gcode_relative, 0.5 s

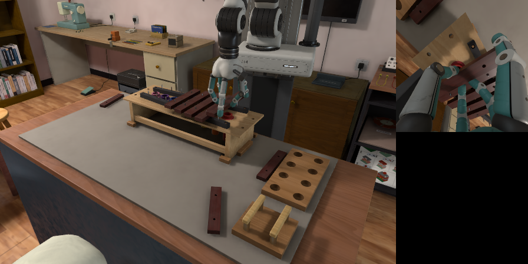R 477 -37 185, 0 0 -100, -23 -97 0, 29, tips 0 -23 147, 89 -29 145, 13 18 147, -13 18 147, -89 -29 145. Base. Camera 1327 190 571, -81 -31 -50, -36 93 0

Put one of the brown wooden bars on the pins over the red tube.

G91 G1 X-0.1 Y0.7 Z-6.2 A0.4 B-0.1 C-0.4 S14.5
M100 (middle) 1.1 -0.1 -0.3
M100 (ring) -1.2 -0.1 0.0
